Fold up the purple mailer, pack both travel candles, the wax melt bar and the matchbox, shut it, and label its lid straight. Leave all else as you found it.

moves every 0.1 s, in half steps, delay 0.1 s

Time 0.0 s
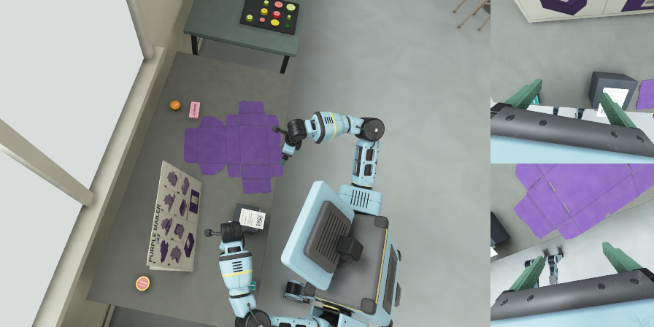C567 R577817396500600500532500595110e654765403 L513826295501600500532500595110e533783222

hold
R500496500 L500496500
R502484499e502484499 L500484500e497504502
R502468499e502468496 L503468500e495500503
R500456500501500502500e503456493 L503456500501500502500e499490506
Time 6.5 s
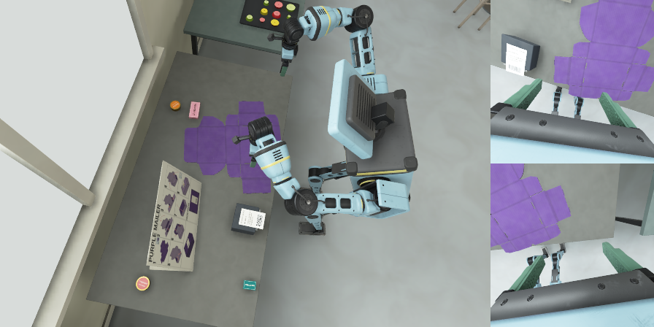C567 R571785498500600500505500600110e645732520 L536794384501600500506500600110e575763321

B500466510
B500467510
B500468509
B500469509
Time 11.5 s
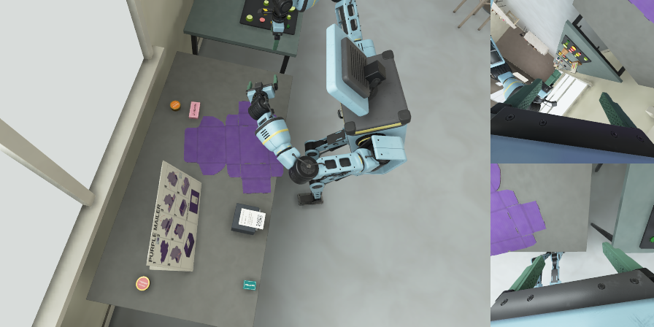C567 R562784535500600500495500600110e632732566 L546781471513528595415553496110e583774357

L456476514527458410500e501516494
L447482505528458407500
L443492499528458404500
L438502492532458402500
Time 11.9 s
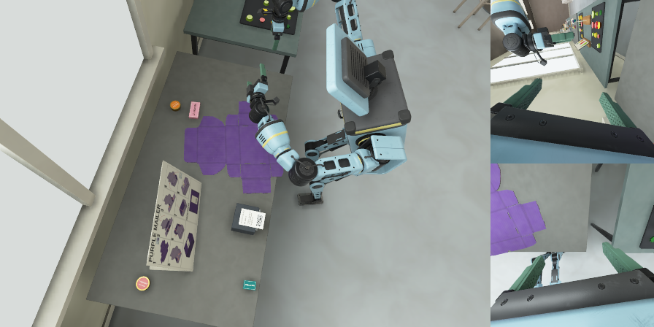C567 R562785535500600500495500600110e632732566 L535776474492506599473596492110e583776356

L434512485534458403500
L428520477538456400500
L426528474540454401500
L426538471539452406500
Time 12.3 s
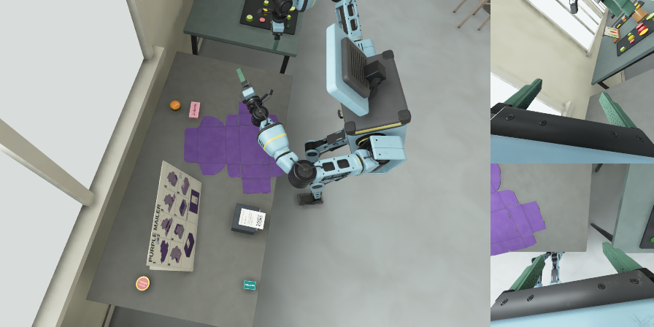C567 R562785535500600500495500600110e632732566 L520779470461498592545587520110e584780355

L432542472535452414500
L443548474531454422500
L456554475527456427500
L470564475521456429500
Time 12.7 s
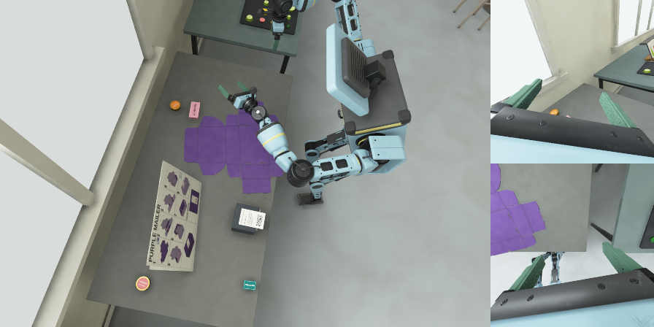C567 R562785535500600500495500600110e632732566 L507789465434511574573536559110e583784358

L483570475518458431500
L493578473513460435500
L500582466508462438500
L506586457500464441500e499516513
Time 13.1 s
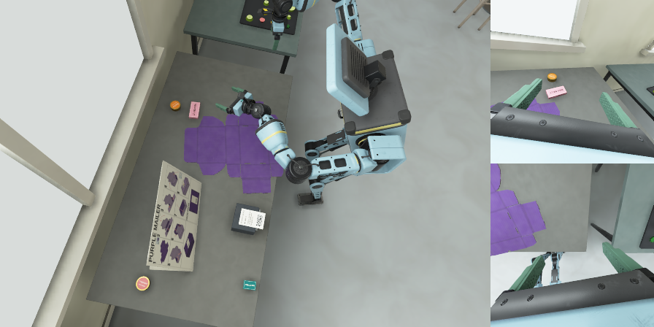C567 R562785535500600500495500600110e632732566 L503805459427540555557492582110e582787362

L508588445494466446500e500518510
L510586437489468449500e500516507
L513584428484472453500e501516504
L515580421482476457500e501518502
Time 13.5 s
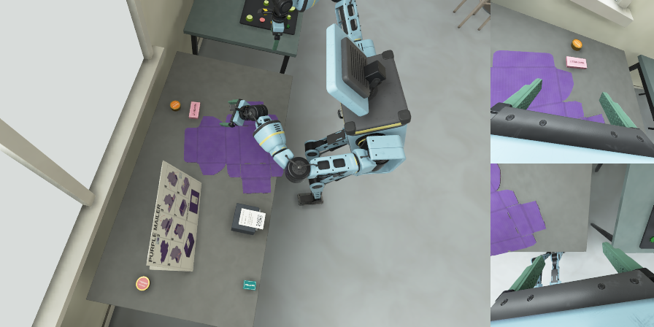C567 R562785535500600500495500600110e632732566 L505824446438571535529479593110e582790364

L519574419481478459500e502516499
L523568421481482459500e503514498
L527560427484486463500e502512499
L531554432485488464500e503512498
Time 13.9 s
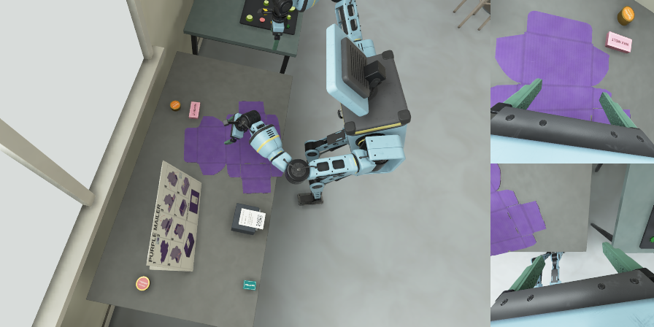C567 R562785535500600500495500600110e632732566 L509840429460590516509487599110e583794364

L532544441486490466500e503512500
L532536448488492469500
L531530457490494472500
L528524463493494476500
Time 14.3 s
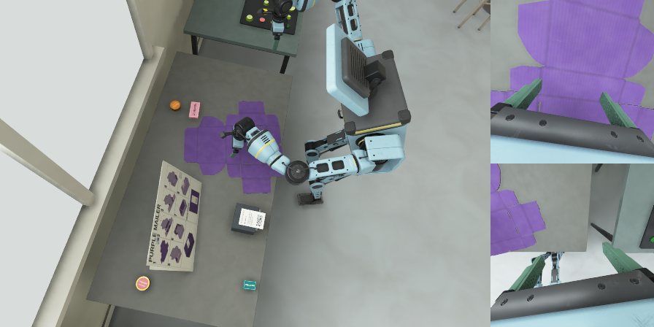C567 R562785535500600500495500600110e632732566 L516849417482598505500495600110e583797363

L525520470495494479500
L522514475496496483500
L518510480498498487500
L514508488499500491500
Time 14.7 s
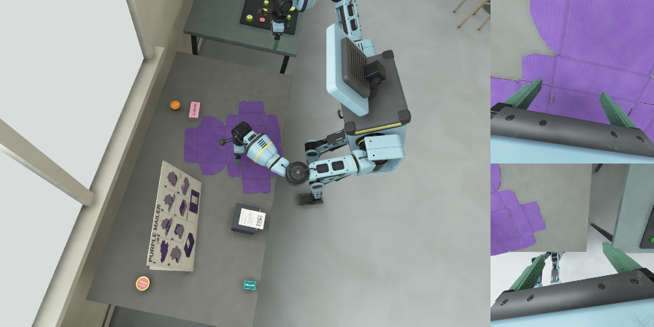C567 R562785535500600500495500600110e632732566 L521853410496600501496499600110e584798363

L508504494498500494500
L503502498
hold
hold
